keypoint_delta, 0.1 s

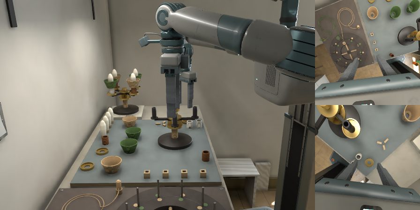R 121 433 1317, 0 100 0, -55 0 83, 76. L 39 270 774, 0 100 0, 20 0 98, 70. Base. Camera 564, -1 31 95, 100 3 0

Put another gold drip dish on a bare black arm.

R514559526508501506493500495 L500500500 B500500500
